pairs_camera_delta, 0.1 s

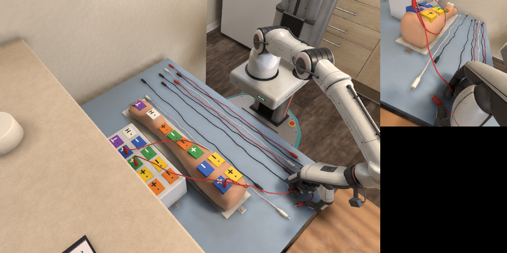R 385 258 876, -10 79 61, -65 -51 56, 10, tips 24 46 155, 25 91 156, 9 62 105, -14 57 93, -30 55 85. Base. Camera 860, -3 -62 -79

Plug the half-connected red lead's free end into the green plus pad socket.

position x=+1 y=+3 z=+2 rotation rx=+0.0 ry=+0.1 rz=-0.1 grip=-7 thumb thumb_x=+0 thumb_y=+5 thumb_z=+0 index index_x=+0 index_y=-4 index_z=+1 middle middle_x=+0 middle_y=+0 middle_z=+0 ring ring_x=+0 ring_y=+0 ring_z=+0 little little_x=+0 little_y=+0 little_z=+0 | base forward=+0 left=+0 turn_left=+0.0
